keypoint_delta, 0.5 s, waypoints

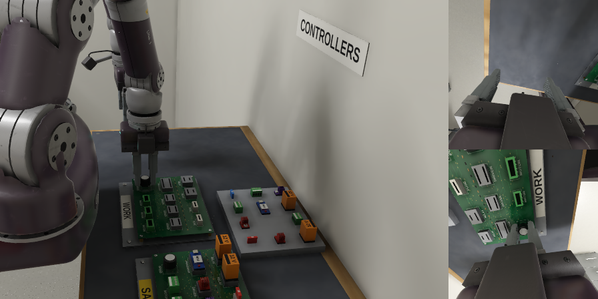R -137 499 876, 0 100 -1, -97 0 -23, 21. L -217 443 1106, -1 100 0, 29 0 -96, 94. Base. Camera 540, 3 43 90, 100 -7 0

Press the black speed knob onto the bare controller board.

R499510499480500494520500504 L500500499499500501499499501 B500500500
